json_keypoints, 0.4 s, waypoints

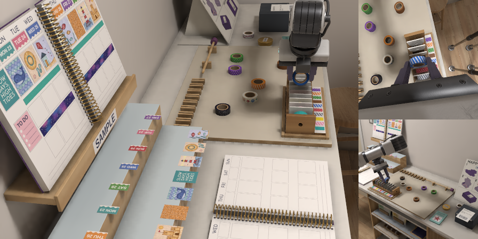R 569 67 116, 8 -50 -86, -99 -17 0, 41. Camera 442 1105 647, 35 -77 -53, -93 -37 -8
{"arm": {"points": [559.6, 127.2, 219.3, 599.4, 72.4, 115.6, 539.2, 62.3, 115.8]}}

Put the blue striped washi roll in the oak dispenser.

{"arm": {"points": [559.4, 129.9, 217.7, 596.5, 75.0, 113.8, 540.9, 65.8, 114.1]}}
